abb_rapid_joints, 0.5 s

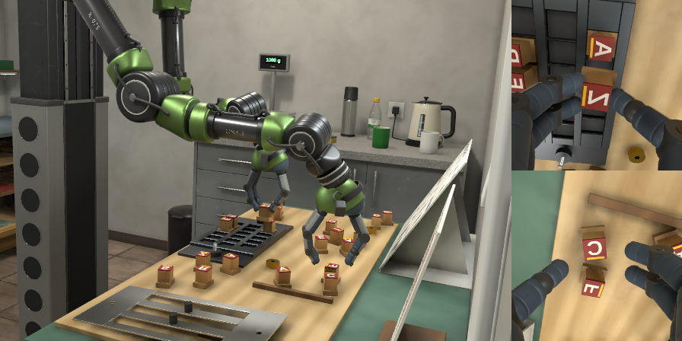R joints -1 30 58 15 -53 155, 700 -189 85, -4 -1 -100, -93 -35 4, 49, tips 0 -34 146, 12 32 147, -12 32 147. L joints -30 -1 103 -19 -69 -149, 472 35 100, -4 0 -100, 100 0 -4, 19, tips 0 18 145, 12 -18 147, -12 -19 146. Torso joints 766. Base. Camera 937 -1173 442, -37 91 -19, 92 39 5
T_ROB_R: MoveAbsJ [-0.9,29.7,58.4,15.4,-53.1,154.9], vmax, fine, tool0;
T_ROB_R: g_MoveTo 48.5;
T_ROB_R: Set_thumb [0.0,-33.5,145.9];
T_ROB_R: Set_index [11.5,32.1,146.6];
T_ROB_R: Set_middle [-11.5,32.1,146.8];
T_ROB_L: MoveAbsJ [-29.6,-0.8,102.8,-19.1,-68.9,-148.7], vmax, fine, tool0;
T_ROB_L: g_MoveTo 18.8;
T_ROB_L: Set_thumb [0.0,17.7,144.9];
T_ROB_L: Set_index [11.5,-17.7,146.7];
T_ROB_L: Set_middle [-11.5,-18.7,146.4];
Set_torso [766.2];
Set_base [0.0,0.0,0.0];

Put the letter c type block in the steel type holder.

T_ROB_R: MoveAbsJ [-0.8,30.0,57.9,15.0,-52.3,155.3], vmax, fine, tool0;
T_ROB_R: g_MoveTo 48.6;
T_ROB_R: Set_thumb [0.0,-33.4,145.9];
T_ROB_R: Set_index [11.5,31.8,146.5];
T_ROB_R: Set_middle [-11.5,31.7,146.7];
T_ROB_L: MoveAbsJ [-29.5,-0.8,102.8,-18.8,-68.8,-148.9], vmax, fine, tool0;
T_ROB_L: g_MoveTo 3.8;
T_ROB_L: Set_thumb [0.0,5.3,140.4];
T_ROB_L: Set_index [11.5,-6.9,143.1];
T_ROB_L: Set_middle [-11.5,-9.0,143.5];
Set_base [0.1,0.0,0.0];
